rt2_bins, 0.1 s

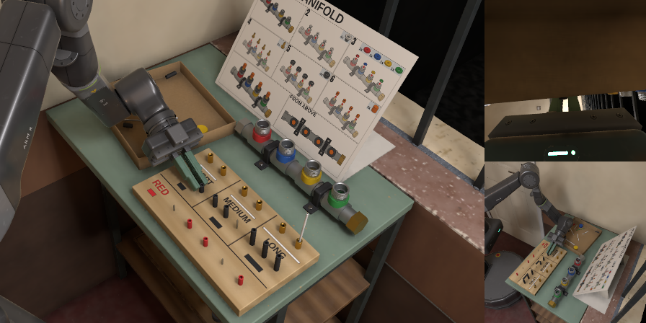R 556 -68 43, -34 -83 -43, 92 -38 0, 9. Base. Camera -67 -443 855, 63 29 -72, 47 -88 7

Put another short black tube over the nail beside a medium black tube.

0 128 128 128 128 128 128 200 128 128 128
